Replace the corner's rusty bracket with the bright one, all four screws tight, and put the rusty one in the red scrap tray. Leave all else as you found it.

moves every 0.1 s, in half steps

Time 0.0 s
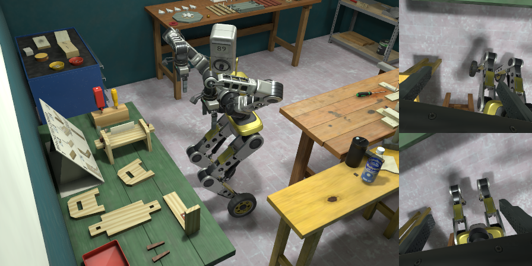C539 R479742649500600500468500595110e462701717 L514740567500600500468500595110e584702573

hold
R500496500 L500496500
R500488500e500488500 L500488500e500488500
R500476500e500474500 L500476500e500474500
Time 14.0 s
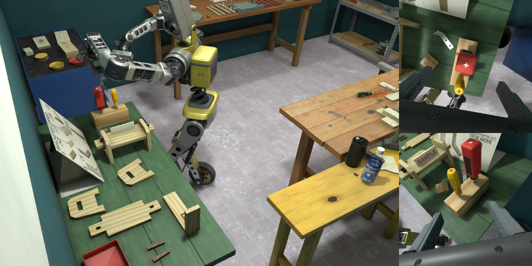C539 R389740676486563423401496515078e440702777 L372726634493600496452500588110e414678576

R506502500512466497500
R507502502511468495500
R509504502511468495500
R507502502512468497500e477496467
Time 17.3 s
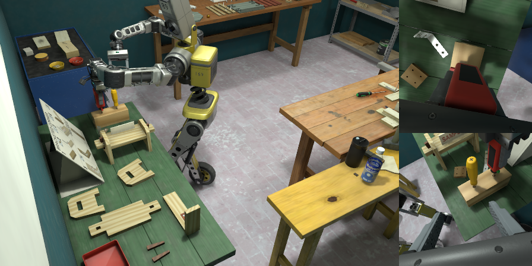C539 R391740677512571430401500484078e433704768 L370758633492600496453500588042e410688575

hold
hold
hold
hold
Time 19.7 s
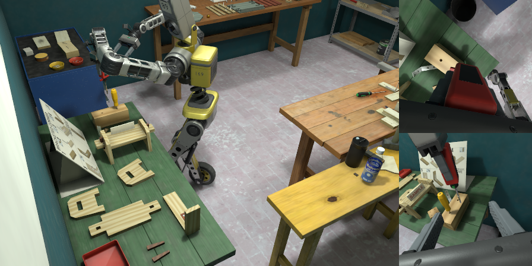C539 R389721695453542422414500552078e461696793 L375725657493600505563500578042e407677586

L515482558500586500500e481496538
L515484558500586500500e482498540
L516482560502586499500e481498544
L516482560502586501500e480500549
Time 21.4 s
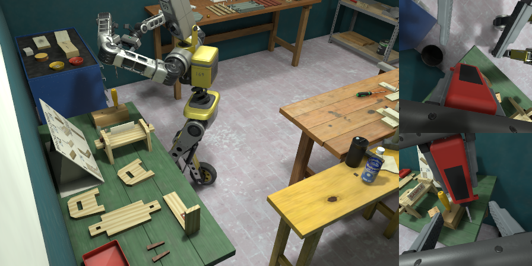C539 R390721696453542423415500552078e464696793 L384718685505600507585500448042e399677612

B465501467
R504498501500502500500 B455502457
L504496501 B446503449
R502498499 B440503442
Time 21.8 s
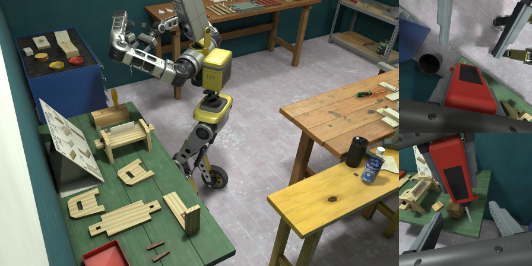C539 R415721703442543431423500564078e496696789 L408718693506600506577500436042e409677618

B435503438
B433504436
R502500499 L500498500 B434504436
B437504438
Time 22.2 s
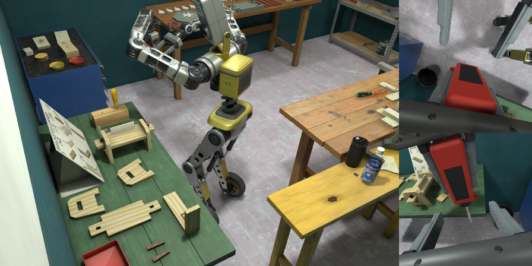C539 R449721706430542443437500578078e544696776 L440718698507600505564500423042e427677624

L498500501502502499500 B441503442
B447503449
R498500499 B456502458
L498498499 B466501468
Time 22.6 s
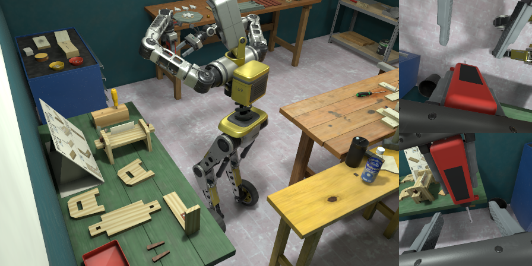C539 R475721704422542454449500586078e581696759 L465718698507600505551500414042e442677627

B478500478
R496502501 L496498501500498500500 B490500490
B498500500
L496500499 B501500507
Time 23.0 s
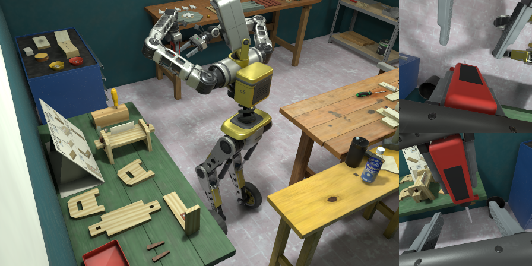C539 R479721704421542455451500587078e590696754 L468718697507600505550500413042e446677627

B501500512
B500500517
L500498500 B499500522
R499500498500498500500 B499500527
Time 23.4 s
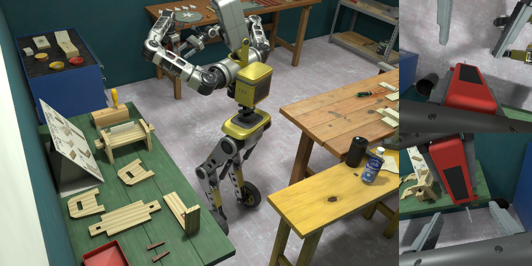C539 R475721699424542451446500584078e584696755 L465718692507600505555500416042e446677621

L499498498 B500500533
B500500538
B500500543
B500500547
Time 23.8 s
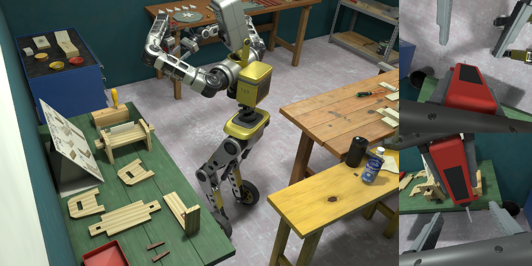C539 R469721691430542443437500578078e570696758 L459718683507600506563500422042e448677609

B500500551
R499500498 B500500556
B500500560
L499498498 B500500564
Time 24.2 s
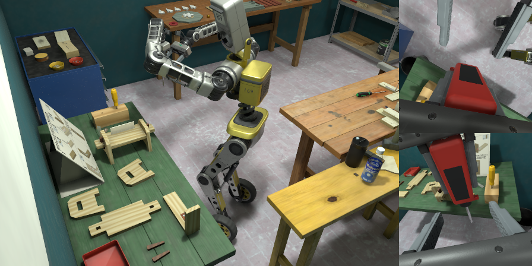C539 R459721673441542431424500565078e549696758 L452718663505600507576500435042e453677591

B500500568
B500500571
B500500574
B500500577
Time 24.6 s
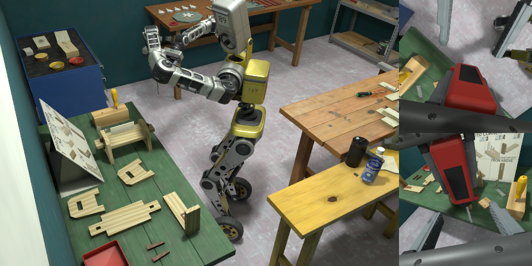C539 R453721654455542421413500550078e523696753 L448718643504600508587500450042e464677571

B500500580
B500500582
B500500584
B500500585
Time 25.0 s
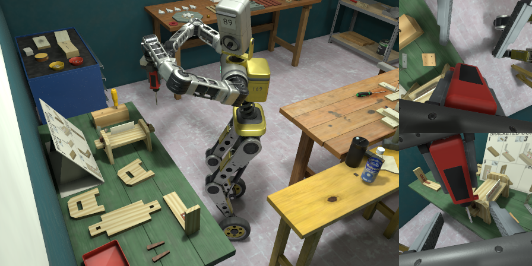C539 R452721625478542412403500524078e495696742 L449718613502600509597500476042e482677550

B500500586
B500500587
B500500589
B500500589
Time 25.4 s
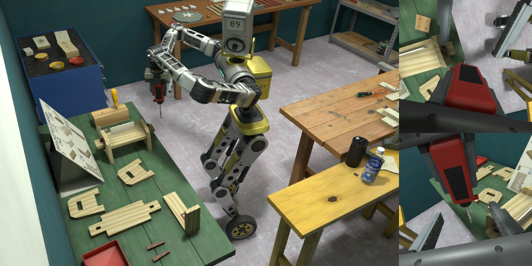C539 R457721598502542409400500498078e469696722 L458718586499600509600500502042e505677533

B500500589
B500500588
B500500587
B500500586
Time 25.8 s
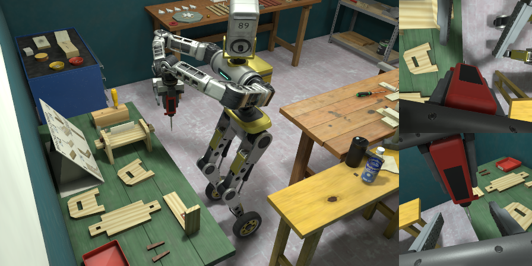C539 R469721573525542413404500473078e449696696 L473718561497600508596500527042e533677523

B500500585
B500500583
B500500581
B500500579
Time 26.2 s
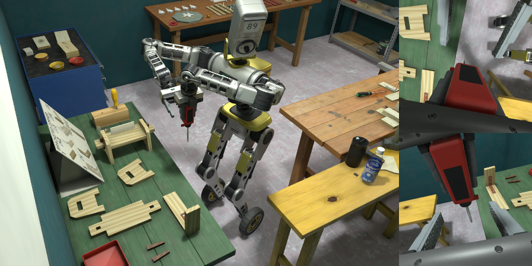C539 R484721556543542420412500453078e437696668 L490718545495600508588500547042e561677520

B500500577
B500500574
B500500570
B500500567
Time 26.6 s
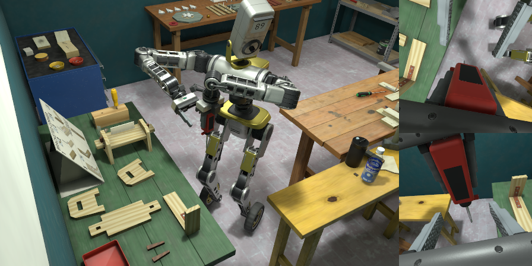C539 R505721540561542433426500433078e432696640 L514718531494600506574500567042e585677524

B500500563
B500500559
B500500555
B500500551
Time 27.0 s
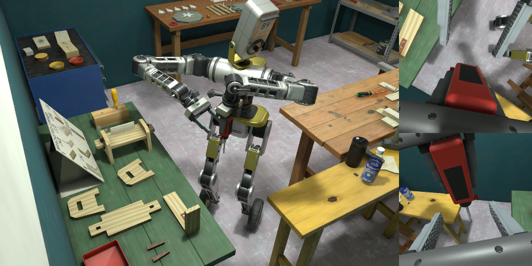C539 R522721533572542445439500421078e433696618 L532718525493600505561500579042e604677531

B500500546
B500500541
B500500537
R498500501 L498498501 B500500532
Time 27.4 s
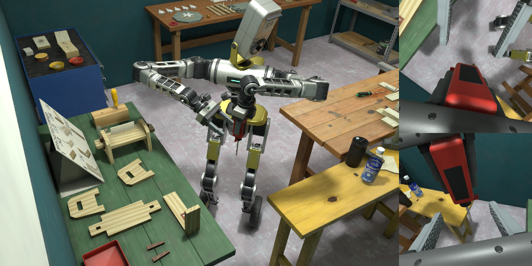C539 R534721529578542453449500414078e436696602 L545718523492600504551500586042e616677537

B500500526
B500500521
B500500516
R498500501 L498498501 B500500511
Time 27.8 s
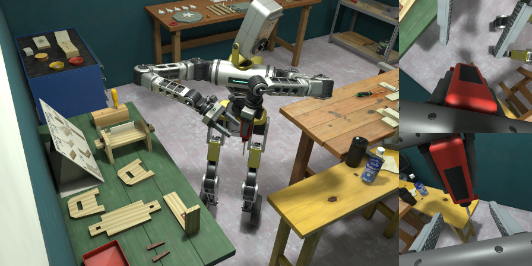C539 R540721528580542458454500411078e438696594 L551718522492600504546500589042e622677541

hold
B505500498
B516500489
B531500479
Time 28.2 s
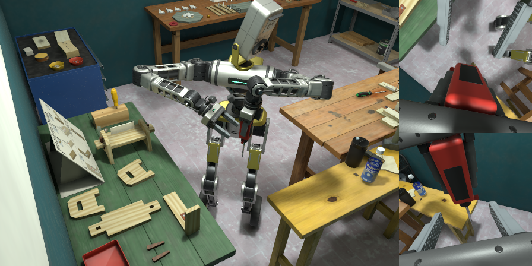C539 R537721525579542457452500412078e437696593 L548717519492600503548501588042e621677538

B545499470
B555498464
R498500499 L498498499 B560498460
B561498458
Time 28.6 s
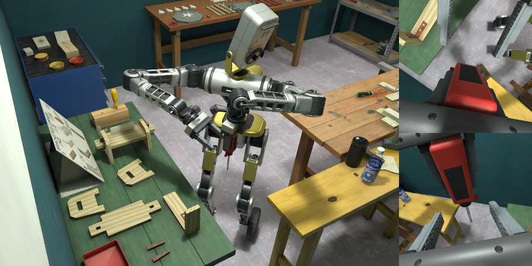C539 R522721507575542450444500417078e428696584 L532718500492600505556500583042e606677512

R500500500500502500500 B559498460
B553498464
B543498471
B530499479
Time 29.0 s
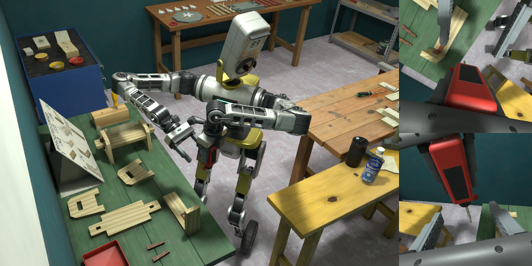C539 R502721489569542441435500424078e417696576 L512718482493600506564500577042e586677485

B515500489
L505496503
hold
hold
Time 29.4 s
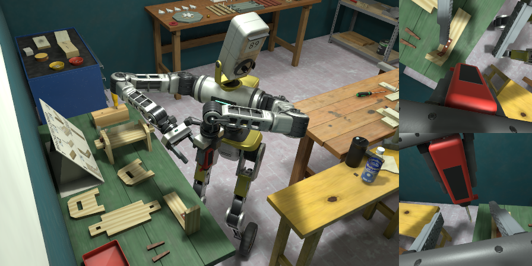C539 R499721487568542440434500425078e415696575 L509718479493600505566501575042e583677481

R500500500
hold
R502500499500498500500
R500500500
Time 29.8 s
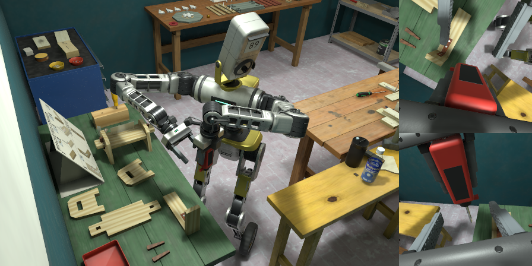C539 R499721487568542440434500425078e416696575 L509718479493600505566500575042e583677481

hold
hold
hold
R522512482
R544526463
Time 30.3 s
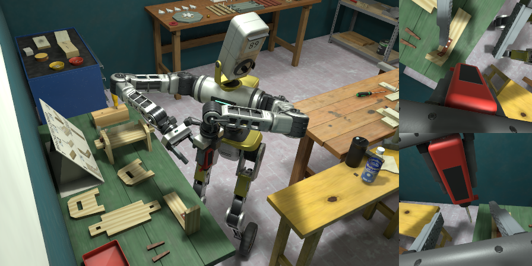C539 R499721487568542440434500425078e416696573 L508718479493600505566500575042e583677481

R556532454
R551530459e537472438
R537518482e531464461
R520506505e515472488
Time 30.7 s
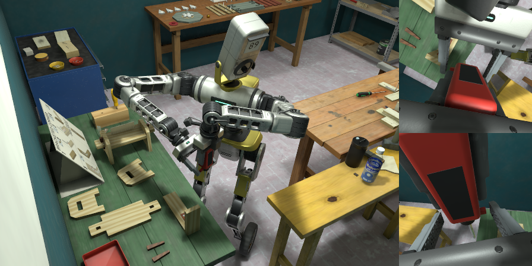C539 R510728478568543441434500424078e423691561 L508718479493600505566500575042e583677481

R513500517e504484501
R512498515e502490501
Re502496499
hold
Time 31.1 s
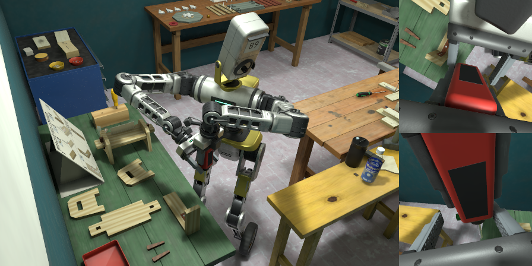C539 R513728481568542440434500425078e424688561 L508718479493600506566500575042e583677481

hold
hold
R489500490
R474496486
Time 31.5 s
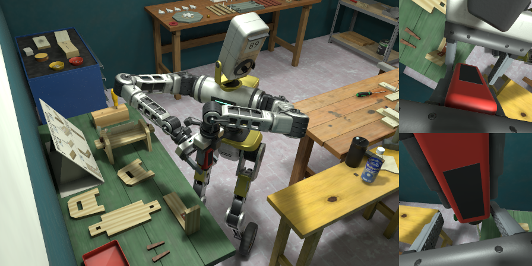C539 R512728479568543440434500425078e424689561 L509718479493600505566500575042e583677481

R453482508
R439472537501502502460
R437490542506504507460
R443520528513506511460e483500544
